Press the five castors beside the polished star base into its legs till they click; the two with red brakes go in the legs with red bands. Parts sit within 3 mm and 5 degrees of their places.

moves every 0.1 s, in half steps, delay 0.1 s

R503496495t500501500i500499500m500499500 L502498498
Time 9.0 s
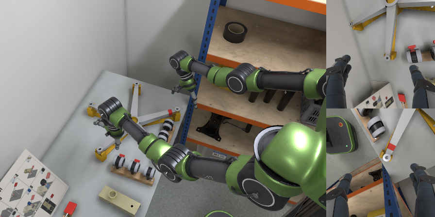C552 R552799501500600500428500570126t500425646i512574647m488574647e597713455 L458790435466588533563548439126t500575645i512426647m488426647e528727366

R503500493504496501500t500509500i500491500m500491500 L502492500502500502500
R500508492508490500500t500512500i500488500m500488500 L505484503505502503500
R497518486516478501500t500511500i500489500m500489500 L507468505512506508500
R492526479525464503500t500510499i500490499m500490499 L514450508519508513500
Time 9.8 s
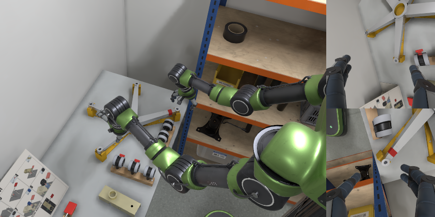C552 R550804495493596526408484536082t500450646i512549647m488549647e607734434 L462773437458574552550567445126t500575645i512426647m488426647e538737358

R536460434552438496500t500511500i500489500m500489500 L561376480534518528500
R551438429552440496500t500506500i500494500m500494500 L566374475532518526500
R564420431552446494500t500510499i500492499m500492499 L568382471529516525500
R569410436548454493500t500503500i500496500m500496500 L567394467527514521500
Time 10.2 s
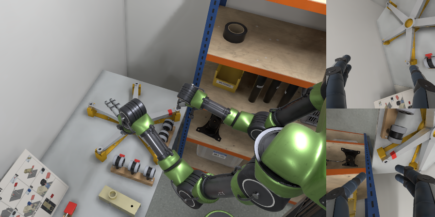C552 R557795484481585550402481496061t500460646i512539647m488539647e627748414 L473751434454556569533583455126t500575645i512426647m488426647e547744348

R563416449539464492500t500507499i500494499m500494499 L557416469520512519500
R550432464529476494500t500519496i500485498m500485498 L544436475515508513500
R532456477518486497500t500507499i500495500m500495500 L528462484508506509500
R517478491t500495501i500503501m500503501 L513480493
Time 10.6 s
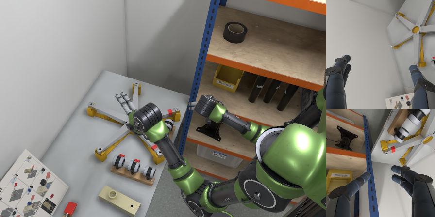C552 R566783476475575561404487476036t500475643i512528645m488528645e642751405 L481739429454544577523590462126t500575645i512426647m488426647e553747343

R506492497
hold
hold
L504498497
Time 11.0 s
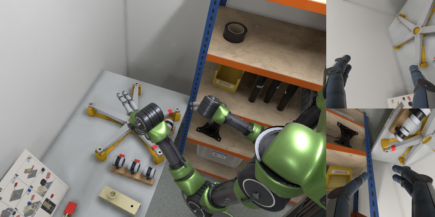C552 R567782476474574562404488475053t500464645i512534647m488534647e643751404 L481738429454544577522590462126t500575645i512426647m488426647e553747343

hold
hold
R504498497 L504498497
L504498497
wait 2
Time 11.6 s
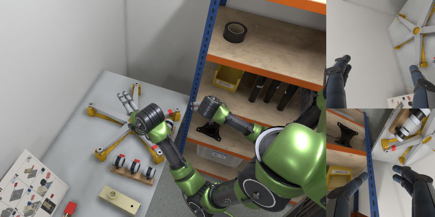C552 R567782476474574562404488475054t500464645i512535647m488535647e643751404 L482738429454544577522590462126t500575645i512426647m488426647e553747342

B501500501
B506501508
L502498500 B516504519
B527506532
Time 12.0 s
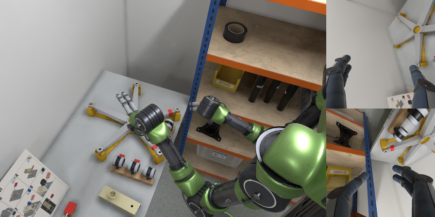C552 R562781475472574561405487472054t500464645i512535647m488535647e639751406 L478737426452543576522590463126t500575645i512426647m488426647e551747342

B536509543
B543511551
L492504500502500500500 B548512557
B550513560
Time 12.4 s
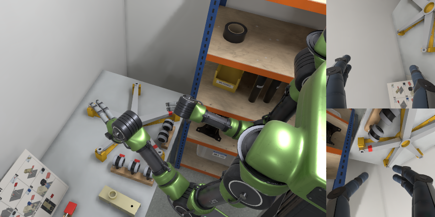C552 R526782474464575556410487459054t500464645i512535647m488535647e614751416 L450738413441544568528590467126t500575645i512426647m488426647e536747340

B549513560
B546513557
B541511551
B535509542
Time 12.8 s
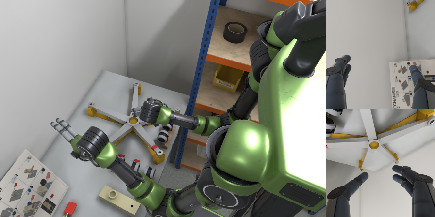C552 R487782464455575549418488444054t500464645i512535647m488535647e584751423 L423738391430543557533590473126t500575645i512426647m488426647e521747334

B526506531
B516503519
hold
hold
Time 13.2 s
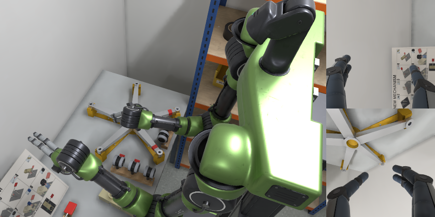C552 R472782459452575546422488439054t500464645i512535647m488535647e572751424 L413739381427543553535590475126t500575645i512426647m488426647e515748331

hold
hold
hold
hold
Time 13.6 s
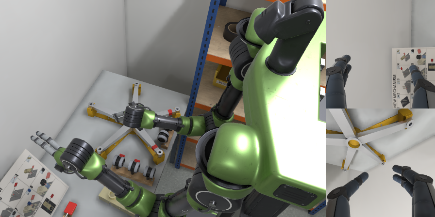C552 R474781459452574546422487439054t500464645i512535647m488535647e572751424 L415738382427543553535590475126t500575645i512426647m488426647e515747331

hold
hold
hold
hold
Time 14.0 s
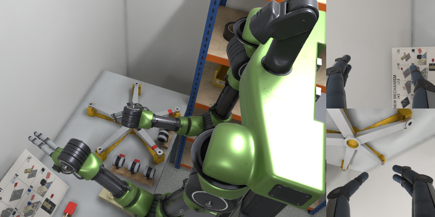C552 R473782459452574546422488439054t500464645i512535647m488535647e572751424 L414738382427543553535590475126t500575645i512426647m488426647e515747331

hold
hold
R511508502497496494500
R527516505495492487500
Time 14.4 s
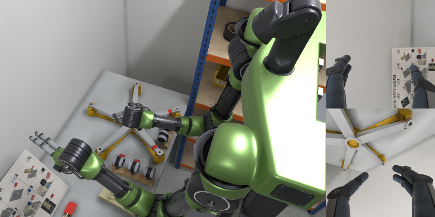C552 R474782459452575546422488438054t500464645i512535647m488535647e572751424 L414738382427543553535590475126t500575645i512426647m488426647e515747331

R555530510491484473500
R580542513485476464500
R609554514479468453500
R627558512475462446500
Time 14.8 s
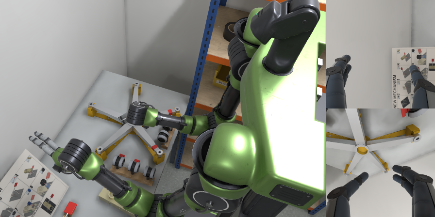C552 R486789461463586534429497429054t500464645i512535647m488535647e580752424 L414738382427543553535590475126t500575645i512426647m488426647e515747331

R640554506471458444500
R645546501471456444500
R639536493470458449500
R626526490473462456500
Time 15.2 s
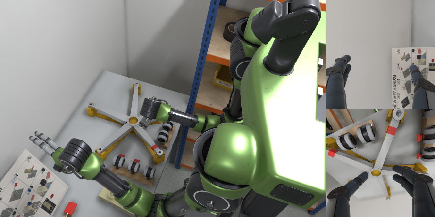C552 R510798461487599511450503414054t500464645i512535647m488535647e593751422 L414738382427543553535590475126t500575645i512426647m488426647e515747331

R600516489479470465500
R572512492485478476500
R542524496491488485500
R520542498
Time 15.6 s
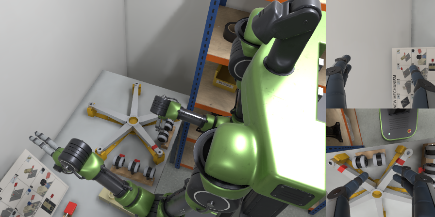C552 R524801459503600499463500407054t500464645i512535647m488535647e599750419 L414738382427543553535590475126t500575645i512426647m488426647e515747331

R508554500
R504554501
R504538501
hold
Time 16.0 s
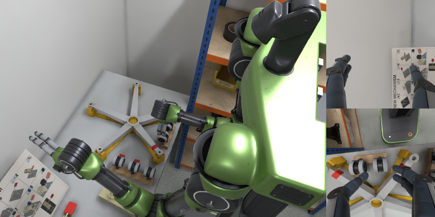C552 R525810459504600499464500407054t500464645i512535647m488535647e599750419 L414738382427543553535590475126t500575645i512426647m488426647e515747331

R502506500
hold
hold
hold
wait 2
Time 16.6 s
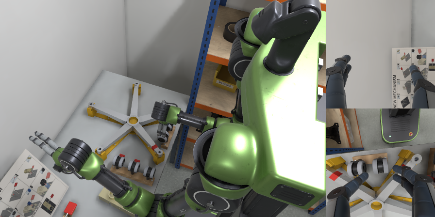C552 R525811459504600499464500407054t500464645i512535647m488535647e599750419 L414738382427543553535590475126t500575645i512426647m488426647e515747331

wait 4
R502522500500498502500
R500544500500496502500
R502562500
R500564500
R500562500498498500500
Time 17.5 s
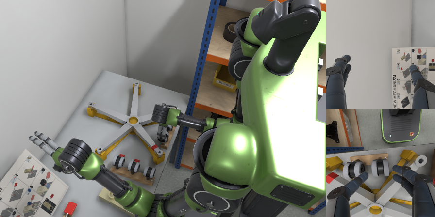C552 R525818460504600499465500406054t500464645i512535647m488535647e599750419 L414738382427543553535590475126t500575645i512426647m488426647e515747331

R500556500
R502538500
hold
hold
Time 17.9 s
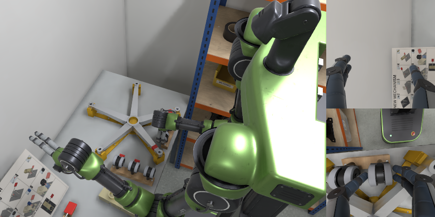C552 R525827460504600498466499406054t500464645i512535647m488535647e597750419 L414738382427543553535590475126t500575645i512426647m488426647e515747331

Rt500504500i500496500m500496500
R502500500t500505500i500495500m500495500
Rt500505500i500495500m500495500
Rt500505500i500495500m500495500
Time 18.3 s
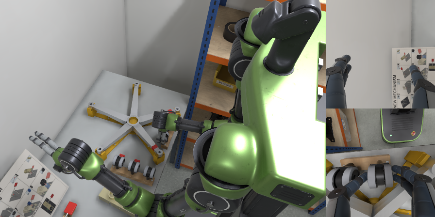C552 R525827460503600498466499406047t500467646i512531647m488531647e597750419 L414738382427543553535590475126t500575645i512426647m488426647e515747331

Rt500501500i500495500m500495500
Rt500506499i500495499m500495499
Rt500520494i500485496m500485496
Rt500533487i500476492m500476492
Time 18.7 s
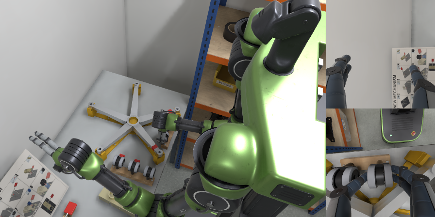C552 R525827460503600498466499406043t500469646i512529647m488529647e597750419 L414738382427543553535590475126t500575645i512426647m488426647e515747331

Rt500535484i500473490m500473490
Rt500534485i500472490m500472490
Ri500471490
Rm500471490
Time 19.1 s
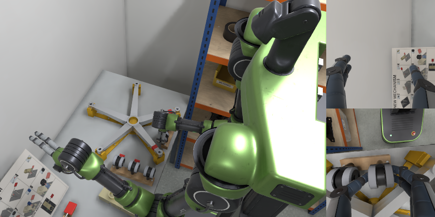C552 R525827460503600498466499406040t500472644i512529647m488529647e597750419 L414738382427543553535590475126t500575645i512426647m488426647e515747331

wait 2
R500478500
R500454500
R500426500
R502406500
R502388500
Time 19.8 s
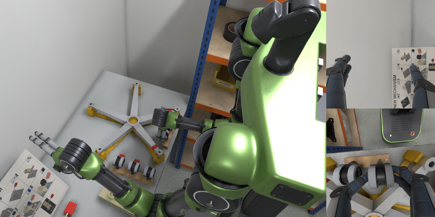C552 R525819460503600498466499406040t500472644i512529647m488529647e599750419 L414738382427543553535590475126t500575645i512426647m488426647e515747331

R500376502
R491378518500494500500
R480390543500488500500
R461426575500478500500
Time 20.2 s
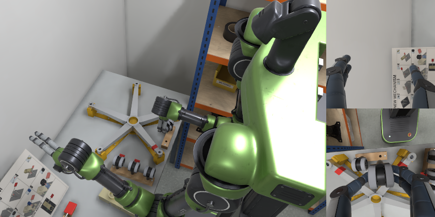C552 R524799461503600498468499405040t500472644i512529647m488529647e597750418 L414738382427543553535590475126t500575645i512426647m488426647e515747331

R448460600500472502500
R440486613500466502500
R438494620500464502500
R436498622500464502500
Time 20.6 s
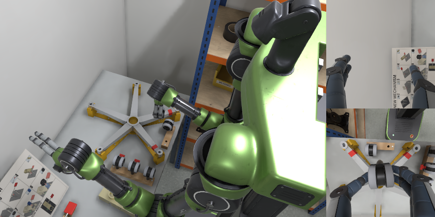C552 R515792478503600498484498401040t500472644i512529647m488529647e584752422 L414738382427543553535590475126t500575645i512426647m488426647e515747331

R436498622500464502500
R436498622501464504500
R436498620501464504500
R436498620501464504500
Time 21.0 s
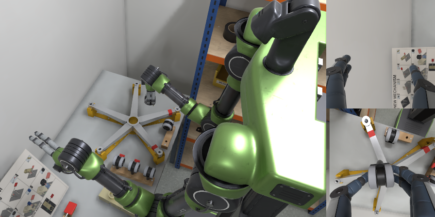C552 R504792499502600497505497400040t500472644i512529647m488529647e570751433 L414738382427543553535590475126t500575645i512426647m488426647e515747331

R436498620501464504500
R436498620501464504500
R439498616501466504500
R446504600501470504500
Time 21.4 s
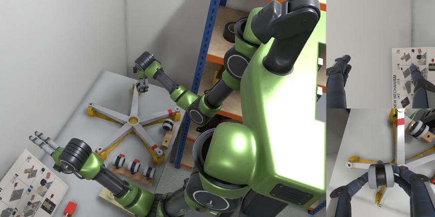C552 R493792520502600497526497404040t500472644i512529647m488529647e557746447 L414738382427543553535590475126t500575645i512426647m488426647e515747331

R456512580501476504500
R473520548
R486524521
R495526505500498502500
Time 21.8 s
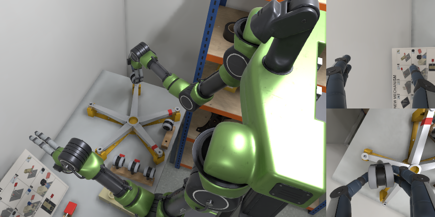C552 R486795533501600497538497408040t500472644i512529647m488529647e551742455 L414738382427543553535590475126t500575645i512426647m488426647e515747331

R496522501t500532486i500471489m500471489
hold
hold
hold
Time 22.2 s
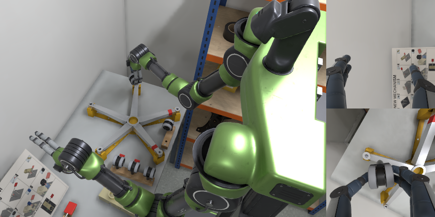C552 R485798534501600497539497408040t500472644i512529647m488529647e551741456 L414738382427543553535590475126t500575645i512426647m488426647e515747331

hold
R502498498
hold
R500502508
R497508527
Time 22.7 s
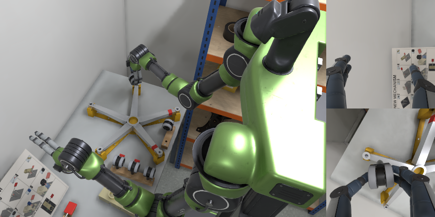C552 R485799534501600497539497408040t500472644i512529647m488529647e551741456 L414738382427543553535590475126t500575645i512426647m488426647e515747331

R495516546
R493520558
R494524554
R497524539
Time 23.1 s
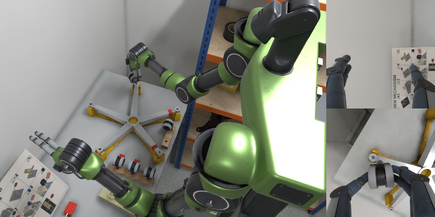C552 R484802543501600497539497408040t500472644i512529647m488529647e547736463 L414738382427543553535590475126t500575645i512426647m488426647e515747331

R500524520
R500524508
R502524500
R502524498
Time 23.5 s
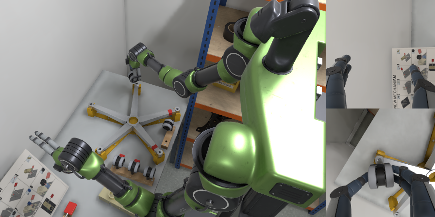C552 R483807546501600497539497408040t500472644i512529647m488529647e545734467 L414738382427543553535590475126t500575645i512426647m488426647e515747331

R502520498
hold
R502504498
hold
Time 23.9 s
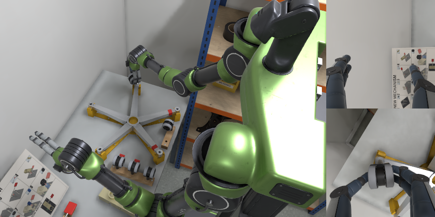C552 R483810546501600497539497408040t500472644i512529647m488529647e544733467 L414738382427543553535590475126t500575645i512426647m488426647e515747331

hold
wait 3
R499496496t500532487
hold
hold
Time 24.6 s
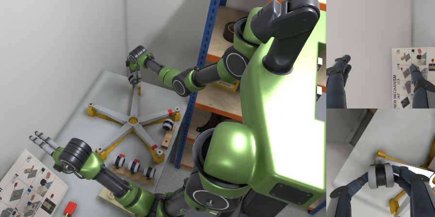C552 R483810546501600497539497408040t500472644i512529647m488529647e544733467 L414738382427543553535590475126t500575645i512426647m488426647e515747331

hold
R502504498
R502516498
R502524498
R502526498
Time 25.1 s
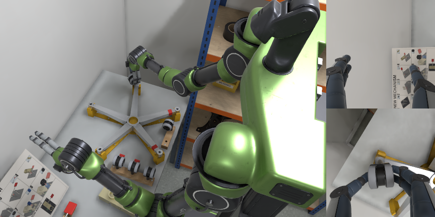C552 R483812546501600497539497408040t500472644i512529646m488529647e544733468 L414738382427543553535590475126t500575645i512426647m488426647e515747331

R501526496
R503534495
R503534495
R503530495t500533486i500472491m500472491
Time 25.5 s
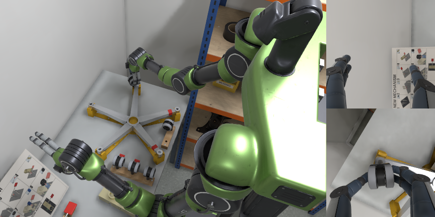C552 R483813546500600498539498408040t500472644i512529646m488529646e542731469 L415738381427543553535590475126t500575645i512426647m488426647e515747331

R503518495
R505504495
R505494495
R503488495
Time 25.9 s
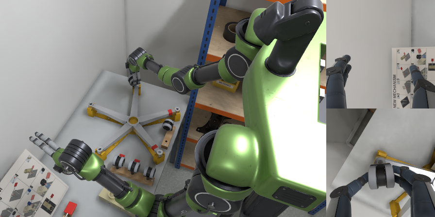C552 R483813547500600497539497408040t500472644i512530646m488530646e543732468 L414738382427543553535590475126t500575645i512426647m488426647e515747331

R503486495
hold
hold
hold
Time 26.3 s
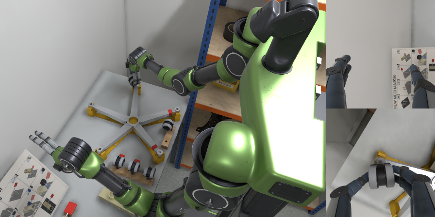C552 R483813547501600497539497408040t500472644i512530646m488530646e544733468 L414738383427543553535590475126t500575645i512426647m488426647e515748331

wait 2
R501492496t500518495i500485497m500485497
R501496496t500501500i500500501m500499500
Rt500499500i500501500m500501500
R501492496t500498500i500502500m500502500
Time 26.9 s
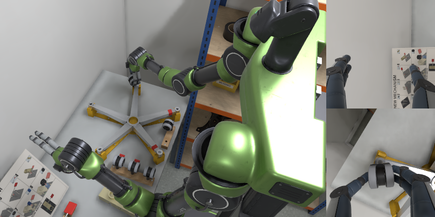C552 R483813546500600497539497408044t500470645i512531647m488531647e544733468 L414738382427543553535590475126t500575645i512426647m488426647e515747331

R501474496t500497499i500503499m500504499
R501452494i500503500
R502428481500496500500m500503500
R505416460500492500500t500499500
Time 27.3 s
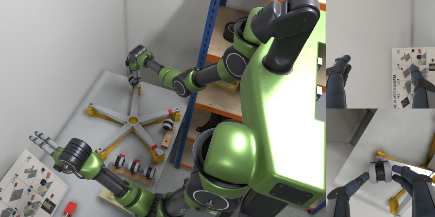C552 R483806545500600497539497408050t500466644i512534647m488534646e545735465 L414738382427543553535590475126t500575645i512426647m488426647e515747331

R506430424500486500500i500501500
R506458393500482500500t500499501
R508482372500478500500t500498501
R506494364498476500500
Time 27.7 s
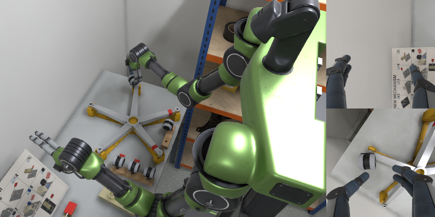C552 R484797530500600498548498412052t500465645i512534647m488535647e552743453 L414738382427543553535590475126t500575645i512426647m488426647e515747331

R508498362498476500500t500499501
R508500362498476500500
R508500364498476502500
R508500364498476502500
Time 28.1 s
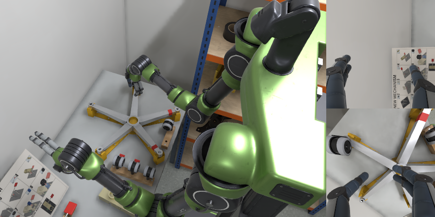C552 R485797507500600498560498420053t500464646i512534647m488535647e562749439 L414738382427543553535590475126t500575645i512426647m488426647e515747331

R508498364498476502500
R508498364498476500500
R506500364498476500500
R506500364498478502500
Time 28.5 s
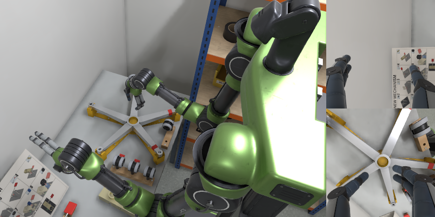C552 R485797484500600498571499430053t500464646i512534647m488535647e572751429 L414738382427543553535590475126t500575645i512426647m488426647e515747331

R506500364498478502500
R509498366498476502500
R509498366498476500500
R509500366498476500500
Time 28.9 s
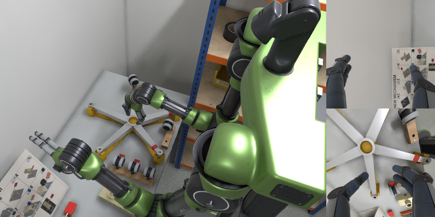C552 R486797460499600498580499440053t500464646i512534647m488535647e582752424 L414738382427543553535590475126t500575645i512426647m488426647e515747331

R507500366498476502500
R506500364498476502500
R506500364498476502500
R507500366496476503500
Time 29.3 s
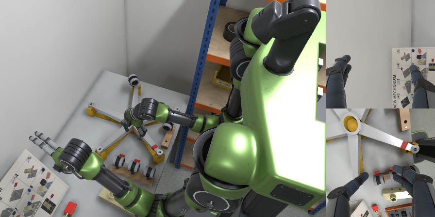C552 R487797437498600498588500452053t500464646i512534647m488535647e589751424 L414738382427543553535590475126t500575645i512426647m488426647e515747331

R507510378496480501500
R506524395498482500500
R504546426498488500500
R504562456498492500500
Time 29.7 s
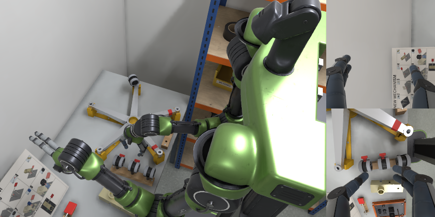C552 R488801419498600497592500462053t500464646i512534647m488535647e590751426 L414738382427543553535590475126t500575645i512426647m488426647e515747331

R502568479
R502562491
R502542498
hold
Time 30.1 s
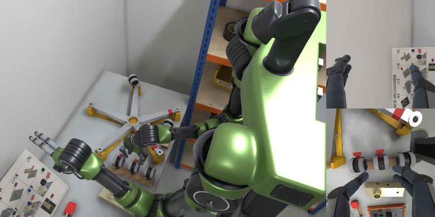C552 R488811416499600496593500463053t500464646i512534647m488535647e590751426 L414738382427543553535590475126t500575645i512426647m488426647e515747331

hold
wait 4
R502500502
hold
hold
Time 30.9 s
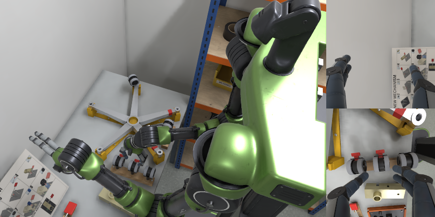C552 R488812416498600496593500463053t500464646i512534647m488535647e590751426 L414738382427543553535590475126t500575645i512426647m488426647e515747331

hold
R504518497500498500500
R503538495500496500500
R503552495
R504556497
